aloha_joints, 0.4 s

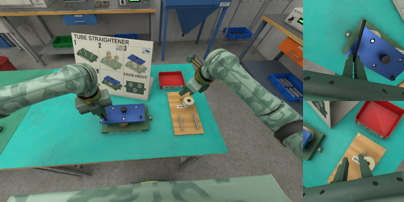R joints 44 39 -39 113 91 -109 -142, 490 -179 129, 29 28 -92, 71 -71 0, 26. L joints 71 45 -78 118 110 -115 128, 401 182 108, 0 1 -100, 33 -95 -1, 5. Torso joints 347. Base. Head -4 54. Camera 136 -5 554, 59 -4 -81, -7 -100 0
[1.245, 0.790, -1.357, 2.068, 1.916, -2.000, 2.229, 0.05, 0.771, 0.689, -0.672, 1.976, 1.581, -1.896, -2.470, 0.24, 0.347, 0.000, 0.000, 0.000, -0.068, 0.943]

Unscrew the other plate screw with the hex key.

[1.285, 0.801, -1.389, 2.075, 1.931, -1.977, 2.470, 0.00, 0.771, 0.689, -0.672, 1.977, 1.581, -1.896, -2.469, 0.24, 0.347, 0.000, 0.000, 0.000, -0.068, 0.943]
